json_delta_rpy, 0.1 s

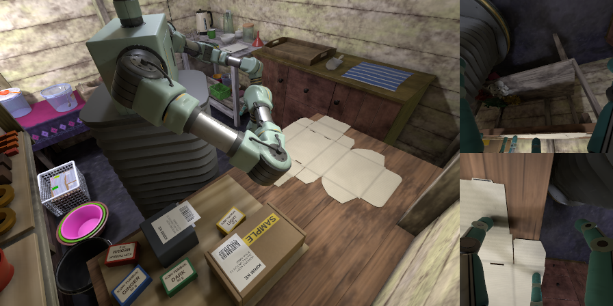R 380 -88 833, 5 1 -100, -14 99 0, 142, tips 0 -83 145, 66 38 147, -67 39 146. L 474 239 786, 8 -43 -90, 77 60 -22, 142, tips 0 109 127, 95 -55 129, -95 -55 129. Base. Camera 203 -729 1435, 6 73 -68, 99 -15 -6

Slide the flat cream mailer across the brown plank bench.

{"right": {"position": {"x": 2.4, "y": -4.5, "z": 7.8}, "grip": 0.95, "thumb": {"thumb_x": 0.0, "thumb_y": -0.6, "thumb_z": 0.9}, "index": {"index_x": 1.2, "index_y": 0.6, "index_z": 0.0}}}
